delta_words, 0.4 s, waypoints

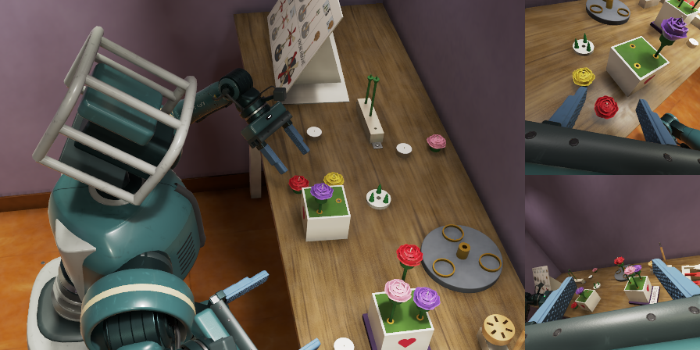R 33 805 518, 79 7 61, 58 22 -78, 110. L 70 1051 1082, 62 61 -50, -63 -1 -78, 72. Base. Camera 1944, 0 71 70, 100 0 0

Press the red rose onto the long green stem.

R right 0 L left 3 down 20 away 4 tipaway 1 ccw 1 tipleft 1 B500500500
